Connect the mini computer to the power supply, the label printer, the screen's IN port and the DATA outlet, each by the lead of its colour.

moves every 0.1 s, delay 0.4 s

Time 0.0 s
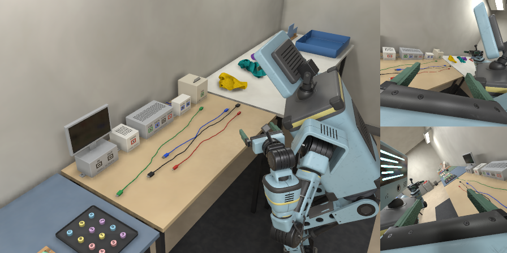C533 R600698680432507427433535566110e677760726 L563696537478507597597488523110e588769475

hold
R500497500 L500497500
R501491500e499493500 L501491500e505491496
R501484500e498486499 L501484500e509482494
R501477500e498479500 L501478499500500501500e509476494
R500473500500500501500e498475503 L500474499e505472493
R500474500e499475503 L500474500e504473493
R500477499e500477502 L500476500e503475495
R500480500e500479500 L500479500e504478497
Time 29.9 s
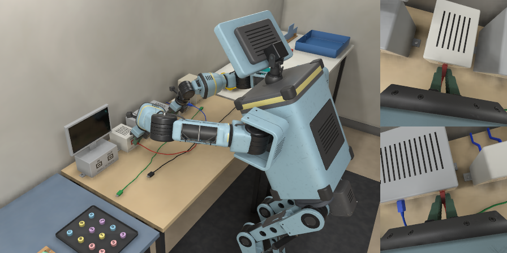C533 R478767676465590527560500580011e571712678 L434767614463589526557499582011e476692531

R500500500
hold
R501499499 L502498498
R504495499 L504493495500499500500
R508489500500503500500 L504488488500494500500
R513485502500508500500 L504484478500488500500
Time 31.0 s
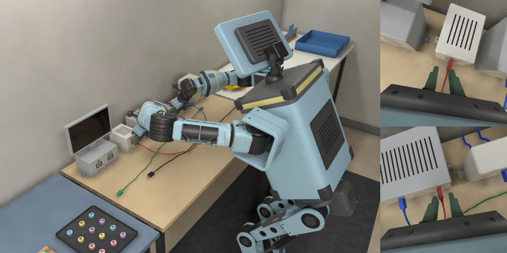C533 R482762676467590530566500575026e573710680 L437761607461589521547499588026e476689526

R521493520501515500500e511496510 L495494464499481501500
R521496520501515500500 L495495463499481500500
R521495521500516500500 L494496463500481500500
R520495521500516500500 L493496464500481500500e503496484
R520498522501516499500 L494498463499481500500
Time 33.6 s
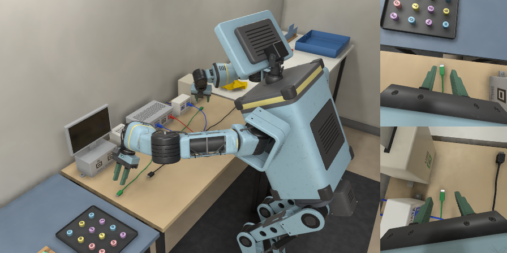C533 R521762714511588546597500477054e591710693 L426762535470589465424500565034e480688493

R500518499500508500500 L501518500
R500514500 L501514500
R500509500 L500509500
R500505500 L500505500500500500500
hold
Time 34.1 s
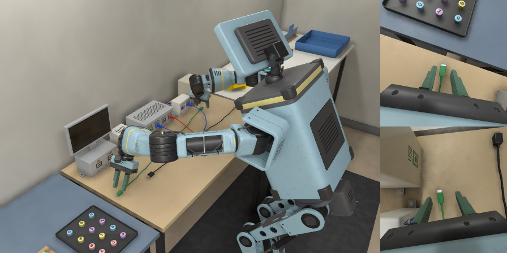C533 R522771715521588543590500457057e586714689 L426771535478588459412500547034e477693500

R500501500
hold
R500501500500500500460 L500501501500500500466
R500501500500500500460
R500501500500500500460 L500501500
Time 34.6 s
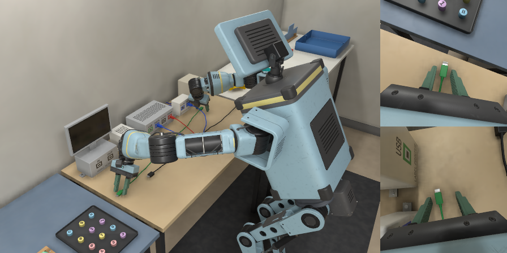C533 R522776715523588542588500452057e585716688 L426777535479588458410500544034e477695502

R500501500500500500461
hold
hold
hold
hold
R500497501500499500500 L501495501500501500500e500494500
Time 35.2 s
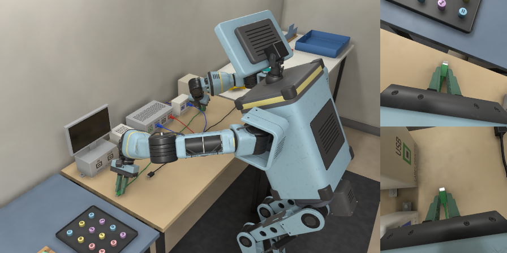C533 R522776714523588542588500452015e585716688 L426777536479588458410500544015e477695502

R500492501500496500500 L502488503500503500500
R501486501500492500500 L505480512500509500500
R502484502500488500500 L510477521500514500500
R503485503500485500500 L514479529500517500500
R504486504500484500500 L516483533500519500500
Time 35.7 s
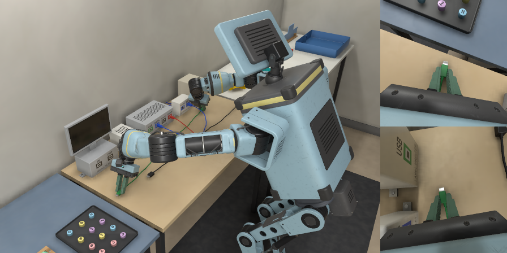C533 R522776714522588542588500453015e585716688 L427776536479588458411500546015e477694502

R505487504500484500500 L516487535500520500500e499489509
R506488504499484500500 L517489536500519499500
R507489505499484500500 L517491537500519499500
R508491506500484500500 L517494537500519500500
R508491506500485500500 L517495538500519500500
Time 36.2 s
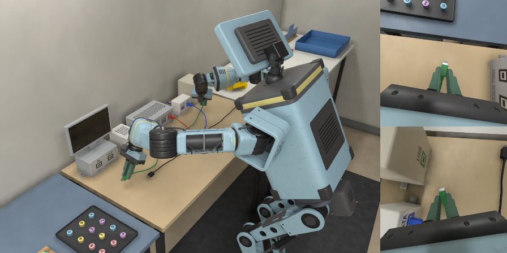C533 R523768716511588546597500477015e592712693 L433765549467588466428500569015e478689501

R509492506500485500500 L517496538500519500500e498495518
R510493507500484500500 L517497538500519500500e498495520
R510495507500484500500 L517497538500519500500e500496520
R510496508500484500500 L517497539500519499500e500495522
R510497508500484500500 L517498539500519499500
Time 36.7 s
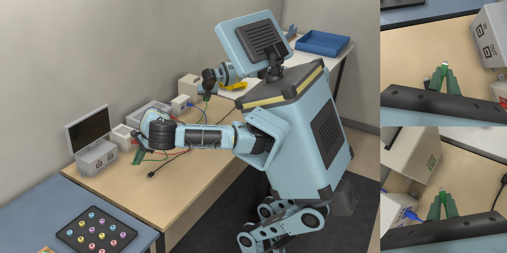C533 R527762719497588547600500506015e603709699 L442761569458588480457500590015e477685509

R510498509500484500500 L517500539501519500500
R510499509500484500500 L517501539501519500500
R509501510500484500500 L516501540500519500500
R508502510499485500500e521496502 L515502540500519500500
R507504510499485500500e518495502 L514503540500519500500
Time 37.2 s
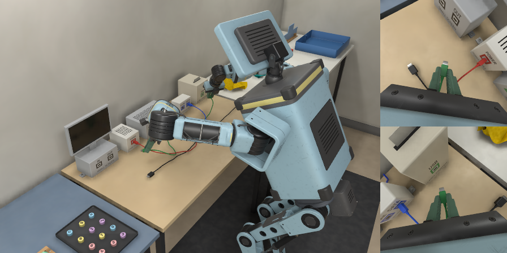C533 R532760723483588545594500535015e616707703 L451760590454588495491500600015e476683520

R505505511500484501500 L513503540500519500500
R502508511500484500500 L513506540500520500500e505503526
R499507512500484500500 L511506541501519500500
R496509511500485500500 L506509539500518500500
R494512509500486500500 L502513534500516499500
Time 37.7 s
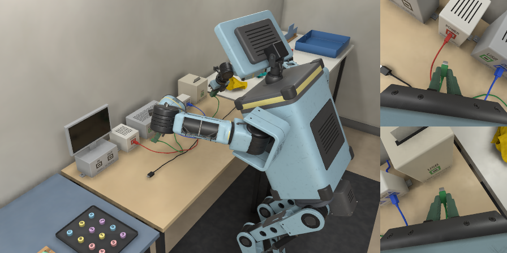C533 R537761728471588537579500561015e628705705 L459761612455588512526500597015e477684533

R492508507500490501500 L498509525501511500500
R494506505500495500500 L495507514501506500500
R496503502 L496503506
hold
L500500500
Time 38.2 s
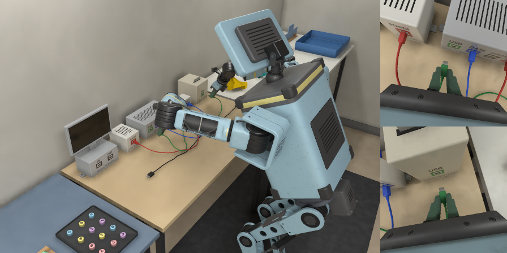C533 R536765733462588529561500579015e630705705 L463765630460588525554500584015e480688545

hold
R500500501 L499500500
R497499503500501500500 L497500502
R493499504500502500500 L494500505499499500500
R490499505501503500500 L491500508
R490499506 L490500508500499499500
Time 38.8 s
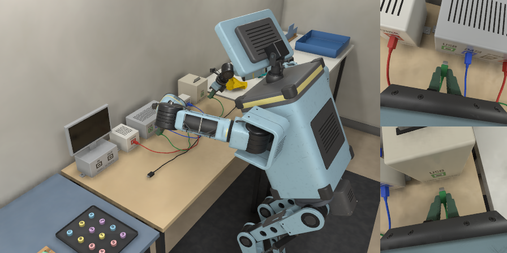C533 R534767735461588527558500582015e629706705 L461767634462588528558499582015e480690548

R491499506500501500500 L490500507
R492499506 L492500506
R492500506 L493500506
R492500505501500501500 L493500505
R492500505 L492500505501500501500
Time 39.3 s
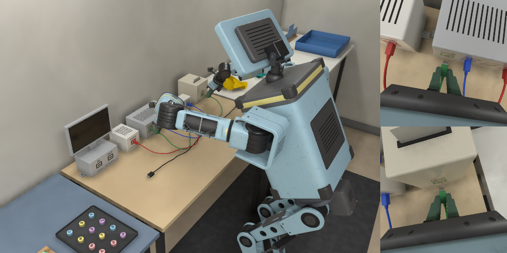C533 R530766737462588529561500580015e625706704 L457767637462589527557499582015e481691550

R491500507 L491501506
R489499508 L489500508
R487500510 L487500509
R487500510502500503500 L488501509502500502500
R489500509503500504500 L489501508502500503500
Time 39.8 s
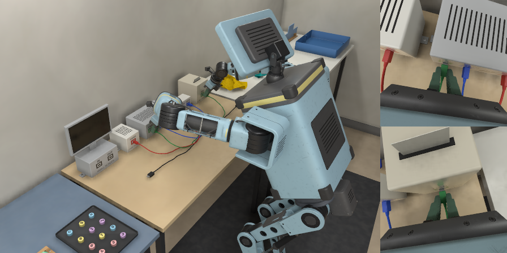C533 R527766739462588529561500579015e620707704 L454767639462589527557499582015e482693553

R490500508503500505500 L489501508503500504500
R490500508503500505500
R493500505502500503500 L492501505
R496499503501500501500 L496500503501500500500
R499499502 L498500501
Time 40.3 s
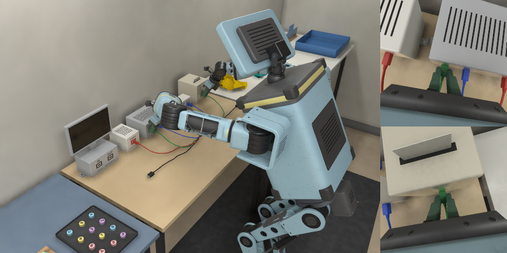C533 R525766740462588529561500580015e617708703 L453767640462589526557500582015e483694554

R501499501500500501500 L500500500500499500500
hold
R500499500
hold
L499500500500500499500
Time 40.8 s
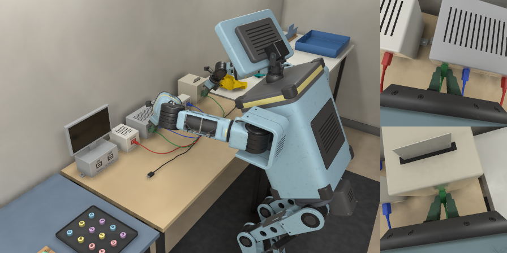C533 R525766740462588529561500580015e619707704 L453767640462588527557499582015e483694553

hold
R501499500 L500500500
R501499500500500500515 L500500500500500500515
hold
hold
hold
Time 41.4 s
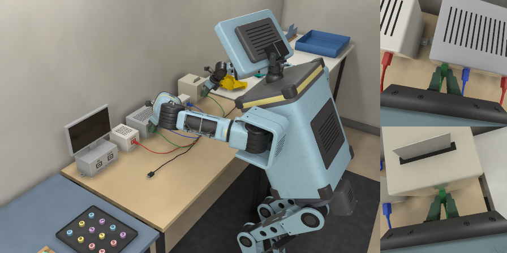C533 R525766740462588529561500580015e619707704 L453767640462589527557499582015e483694553

R500500500 L501500500
R503496498500501500500 L503496497500499500500
R508491496500503500500 L504490492500497500500e498488494
R513486495500509500500 L506484483500492500500
R518484494500515500508 L507482474500486500508
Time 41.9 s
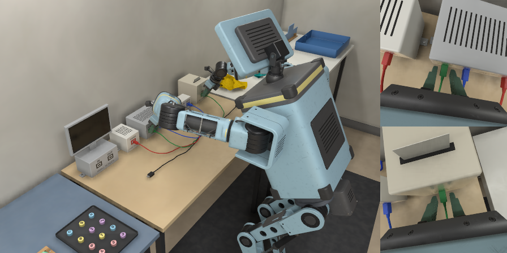C533 R526766740462588529561500580030e619707704 L453767640462589527557499582030e483694553

R520485493500518500500 L505484467500482500500
R522487493500518499500 L503487464500481500500
R523489493499519499500e510491502 L503490462499481500500
R524491494499519500500 L502491462499482500500e496488480
R525493494500519500500 L501493461500481500500e496488480
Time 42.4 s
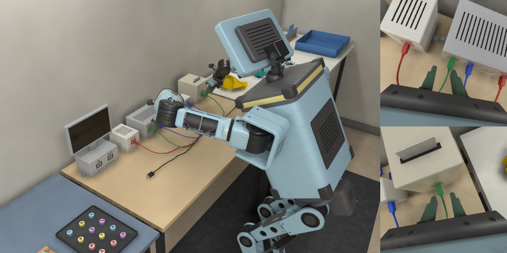C533 R532760738466588535573501569038e624705704 L456760632459589521544499590038e481688549

R525493493500518500500 L500493461500481500500
R526495493499518499500 L500496460499481500500
R526497494499519499500 L500498460499481500500
R526498494500519500500 L499498461500481500500
R526499493500519500500 L499499460500481500500
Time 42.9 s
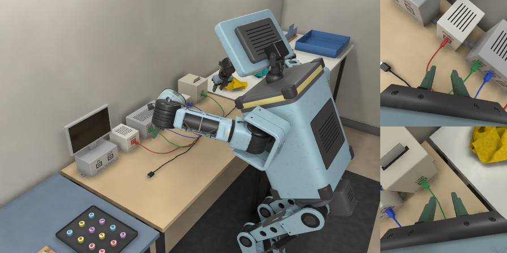C533 R545755734480588544592501540038e631701705 L457755611454589506510499599038e478681537

R527500493500519499500 L499501460500481500500
R527502493499519499500 L499503460499481499500e499500478
R526505493499518500500 L499504461499481499500e500500479
R525508493500518500500e506500500 L500506463500481500500e500501480
R524513493500519499500e505507500 L500512464500482500500
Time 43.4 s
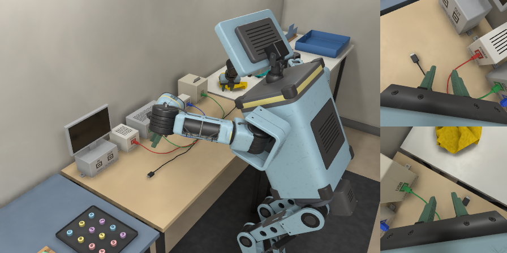C533 R559754730496588547600501506038e636701705 L457754590455589489476499597038e477680525

R520512495499518500500 L499512468500484500500
R513513497499513500500 L499512479499488500500
R507513498500507500500 L500513489499493500500
R502509499500503500500 L500508497
hold
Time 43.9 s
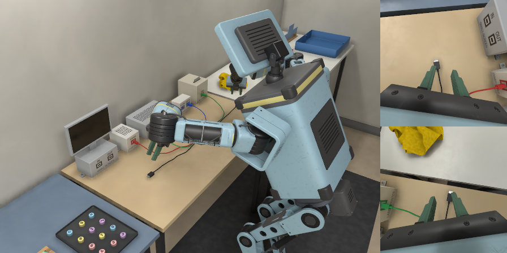C533 R572757726513588545596500472038e640701705 L457757570462589475444500583038e477681513

hold
hold
R499503500500503499500 L499504501500497500500
R498508499500507499500 L499508501500494500500
R498514498500511500500 L499515501500489500500
R499518498500514500500 L500520500501485500500
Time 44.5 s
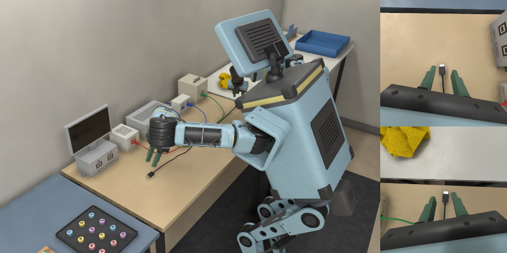C533 R575762725517589543593501462038e641703705 L457762565464589471437500578038e477684511

R500521498500515500500 L500522500501485500500
R500521498500513500500 L501521500500488500500
R500518499500508500500 L501518500500493500500
R501514500 L500514500
R500509500 L500510500
